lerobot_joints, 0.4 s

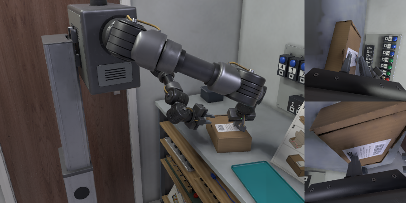R joints 65 27 -93 71 -35 2 59, 621 -104 94, 23 57 -79, -93 36 -1, 0. L joints 55 -8 -113 82 -16 -103 30, 506 -58 122, 90 17 -40, 42 -17 89, 23. Torso joints 928. Base. Camera -162 -1043 707, 33 86 -39, 93 -37 -4
{"right_j1.pos": 64.8, "right_j2.pos": 26.8, "right_j3.pos": -93.4, "right_j4.pos": 71.2, "right_j5.pos": -34.5, "right_j6.pos": 2.1, "right_j7.pos": 58.6, "right_grip.pos": 0, "left_j1.pos": 55.0, "left_j2.pos": -7.7, "left_j3.pos": -113.5, "left_j4.pos": 82.0, "left_j5.pos": -15.9, "left_j6.pos": -102.8, "left_j7.pos": 29.7, "left_grip.pos": 21, "t1.pos": 927.6, "forward.pos": 0.0, "left.pos": 0.0, "turn_left.pos": 0.0}

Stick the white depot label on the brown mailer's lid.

{"right_j1.pos": 62.4, "right_j2.pos": 28.2, "right_j3.pos": -92.9, "right_j4.pos": 77.1, "right_j5.pos": -33.5, "right_j6.pos": -2.8, "right_j7.pos": 59.6, "right_grip.pos": 0, "left_j1.pos": 61.8, "left_j2.pos": 4.6, "left_j3.pos": -114.9, "left_j4.pos": 98.5, "left_j5.pos": -17.5, "left_j6.pos": -102.1, "left_j7.pos": 30.8, "left_grip.pos": 41, "t1.pos": 928.0, "forward.pos": 0.0, "left.pos": 0.0, "turn_left.pos": 0.0}
